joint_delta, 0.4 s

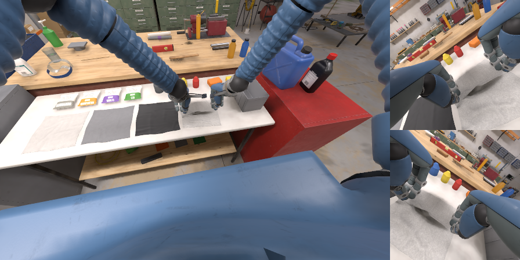R joints 122 13 9 110 16 27 -29, 695 -273 854, 1 0 -100, 100 1 1, 0, tips 25 66 197, 38 85 200, 7 83 199, -22 84 194. L joints 114 -9 33 94 60 38 -57, 700 -66 858, 2 -1 -100, -100 6 -2, 0, tips 25 -66 198, 38 -85 200, 7 -83 199, -22 -85 193. Torso joints 320. Camera 94 -17 1474, 57 -11 -81, -19 -98 0

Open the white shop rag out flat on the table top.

R507498499502503496500523t501483500i501519501m500520500r500522500 L492498497487503495494522t502515500i500483500m500481501r500488499
